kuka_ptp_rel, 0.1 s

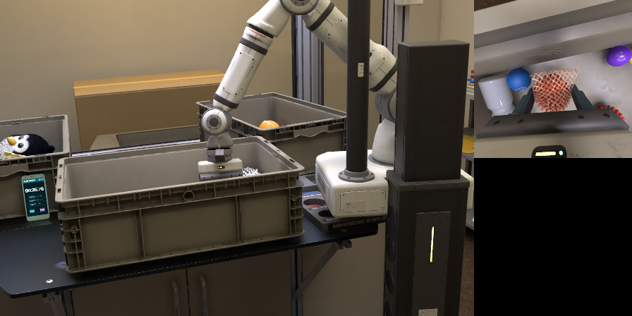R joints -96 39 112 19 31 -108, -29 489 92, -17 -2 -99, -12 99 0, 68. Torso joints 561. Base. Camera -1403 472 626, 96 -2 -28, -3 -100 -5

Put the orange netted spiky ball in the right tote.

PTP_REL {A1 1.31, A2 -2.51, A3 0.66, A4 -0.97, A5 1.99, A6 -0.17}
GRIP(58.4)
